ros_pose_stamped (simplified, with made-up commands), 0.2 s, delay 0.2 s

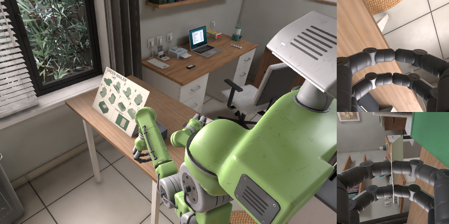R 556 -284 169, 35 -92 -17, -6 16 -98, 0, tips 18 -7 130, 18 5 130, -18 6 130, -18 -6 130. L 503 115 140, 0 0 -100, 27 96 0, 0, tips 18 8 130, 18 -5 130, -18 -7 130, -18 6 130. Base. Camera -101 476 953, 63 -49 -60, -57 -82 7
right_pose: {position: {x: 0.5561, y: -0.2840, z: 0.1694}, orientation: {x: -0.138, y: 0.754, z: -0.631, w: 0.117}}
right_gripper: {position: 0.0000}
right_thumb: {thumb_x: 0.0183, thumb_y: -0.0069, thumb_z: 0.1296}
right_index: {index_x: 0.0184, index_y: 0.0051, index_z: 0.1298}
right_middle: {middle_x: -0.0184, middle_y: 0.0063, middle_z: 0.1301}
right_ring: {ring_x: -0.0184, ring_y: -0.0058, ring_z: 0.1301}
left_pose: {position: {x: 0.5030, y: 0.1153, z: 0.1400}, orientation: {x: 0.134, y: 0.991, z: -0.001, w: 0.002}}
left_gripper: {position: 0.0000}
left_thumb: {thumb_x: 0.0184, thumb_y: 0.0083, thumb_z: 0.1304}
left_index: {index_x: 0.0184, index_y: -0.0047, index_z: 0.1299}
left_middle: {middle_x: -0.0184, middle_y: -0.0067, middle_z: 0.1300}
left_ring: {ring_x: -0.0184, ring_y: 0.0063, ring_z: 0.1300}
base: {forward: 0.0000, left: 0.0000, turn_left: 0.000}

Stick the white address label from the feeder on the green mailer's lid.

right_pose: {position: {x: 0.5564, y: -0.2832, z: 0.1696}, orientation: {x: -0.138, y: 0.754, z: -0.632, w: 0.117}}
right_thumb: {thumb_x: 0.0183, thumb_y: -0.0037, thumb_z: 0.1269}
right_index: {index_x: 0.0184, index_y: -0.0008, index_z: 0.1260}
right_middle: {middle_x: -0.0184, middle_y: -0.0017, middle_z: 0.1260}
right_ring: {ring_x: -0.0184, ring_y: 0.0026, ring_z: 0.1250}
left_pose: {position: {x: 0.5033, y: 0.1161, z: 0.1398}, orientation: {x: 0.133, y: 0.991, z: -0.002, w: 0.001}}
left_thumb: {thumb_x: 0.0184, thumb_y: 0.0069, thumb_z: 0.1295}
left_index: {index_x: 0.0184, index_y: -0.0026, index_z: 0.1288}
left_middle: {middle_x: -0.0184, middle_y: -0.0045, middle_z: 0.1287}
left_ring: {ring_x: -0.0184, ring_y: 0.0037, ring_z: 0.1289}
base: {forward: -0.0068, left: -0.0171, turn_left: 0.006}
